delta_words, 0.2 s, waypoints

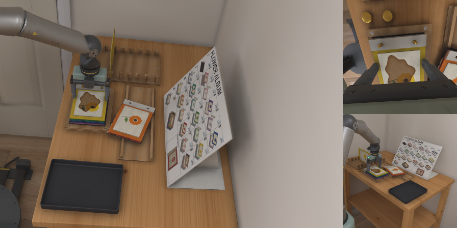R -155 1049 1053, 0 100 0, 100 0 1, 105. Camera 1093, 10 72 69, 99 -13 0

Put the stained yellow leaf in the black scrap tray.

R right 0 close 19
